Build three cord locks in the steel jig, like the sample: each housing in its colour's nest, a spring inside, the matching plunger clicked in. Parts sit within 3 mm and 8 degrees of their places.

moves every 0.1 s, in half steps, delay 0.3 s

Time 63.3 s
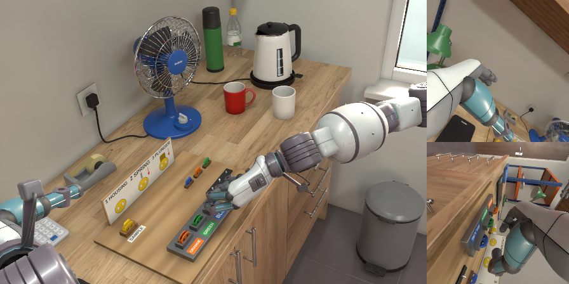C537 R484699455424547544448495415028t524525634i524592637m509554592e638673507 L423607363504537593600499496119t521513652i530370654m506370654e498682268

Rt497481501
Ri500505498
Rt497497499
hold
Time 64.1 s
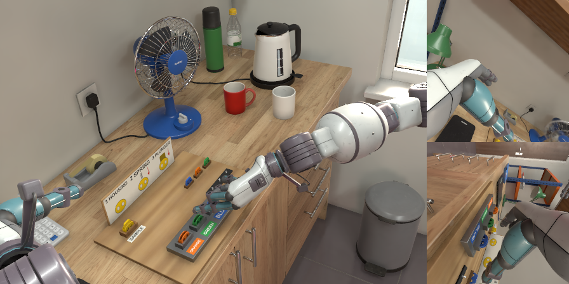C537 R484699455424547544448495415081t522487652i522624655m509554592e638673507 L423607363504537593600499496119t521513652i530370654m506370654e498682268

R499490508485512497500t500512501i500494499
R500494513479518496500t500511500
R499498516475520497500t500511500i500495499
R499500518471524495500t500511500i500493500
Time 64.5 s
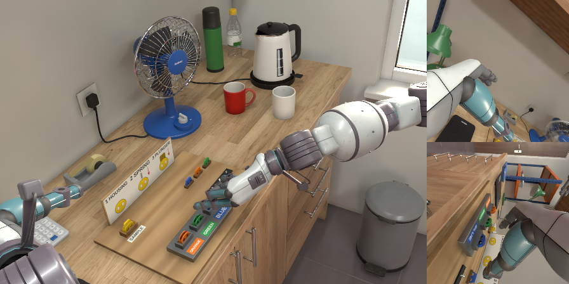C537 R484697456425549545445493417069t522496653i522616657m509554592e638673507 L423607363504537593600499496119t521513652i530370654m506370654e498682268

R499500521470526493500t500511500i500490500
R499500521467528493500t500510500i500490500
R497502522467530493500t500509500i500490500
R497502522464530492500t500509500i500490500
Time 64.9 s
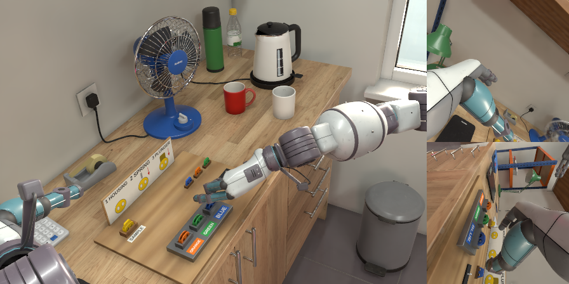C537 R484697459433559545434481427052t522509653i522609655m509554592e638677506 L423607363504537593600499496119t521513652i530370654m506370654e498682268

R498504524464530492500t500509500i500490500e491520489
R500504523464530492500t500509500i501489500e490518490
R498506524466532491500t500509500i501489500e489520489
R498506524466532491500t500510500i501489500
